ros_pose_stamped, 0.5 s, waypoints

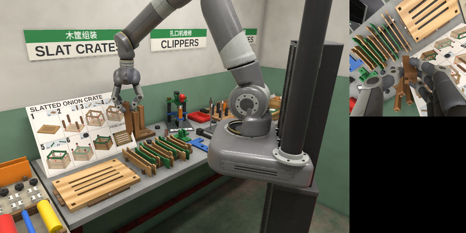R 574 -116 240, 5 2 -100, 93 37 5, 22, tips 0 -20 175, 30 11 176, 0 25 180, -30 11 176. Base. Camera 54 801 570, 29 -89 -34, -95 -31 0
pose: {position: {x: 0.5743, y: -0.1162, z: 0.2398}, orientation: {x: 0.560, y: 0.828, z: 0.022, w: 0.015}}
gripper: {position: 0.0220}
thumb: {thumb_x: 0.0000, thumb_y: -0.0201, thumb_z: 0.1753}
index: {index_x: 0.0303, index_y: 0.0115, index_z: 0.1758}
middle: {middle_x: 0.0000, middle_y: 0.0252, middle_z: 0.1796}
ring: {ring_x: -0.0303, ring_y: 0.0115, ring_z: 0.1758}
base: {forward: 0.0000, left: 0.0000, turn_left: 0.000}

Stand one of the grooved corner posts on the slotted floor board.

pose: {position: {x: 0.6276, y: 0.0099, z: 0.2185}, orientation: {x: 0.701, y: 0.713, z: 0.022, w: 0.017}}
gripper: {position: 0.0072}
thumb: {thumb_x: 0.0000, thumb_y: -0.0097, thumb_z: 0.1717}
index: {index_x: 0.0303, index_y: 0.0109, index_z: 0.1758}
middle: {middle_x: 0.0000, middle_y: 0.0072, middle_z: 0.1736}
ring: {ring_x: -0.0303, ring_y: 0.0114, ring_z: 0.1759}
base: {forward: 0.0000, left: 0.0000, turn_left: 0.001}
